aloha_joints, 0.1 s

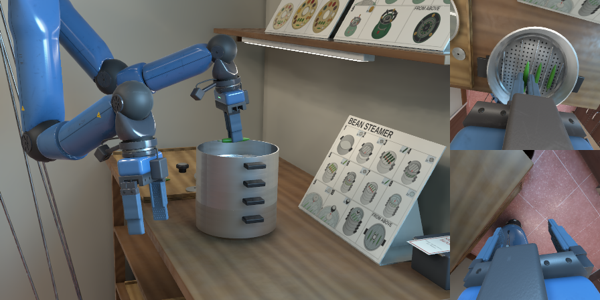R joints 60 -4 123 0 -108 -24, 251 -515 171, 9 -15 -98, -60 -80 7, 94. L joints -39 38 74 -7 -104 38, 554 -136 238, 17 0 -98, 2 -100 0, 11. Torso joints 794. Base. Camera 39 -1585 559, 31 92 -23, 95 -32 1
[-0.681, 0.661, 1.292, -0.116, -1.817, 0.668, 0.12, 1.051, -0.078, 2.142, -0.002, -1.887, -0.413, 1.00, 0.794, 0.000, 0.000, 0.000]

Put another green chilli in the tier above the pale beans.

[-0.683, 0.643, 1.277, -0.115, -1.784, 0.665, 0.10, 1.051, -0.078, 2.142, -0.002, -1.887, -0.413, 1.00, 0.794, 0.000, 0.000, 0.000]
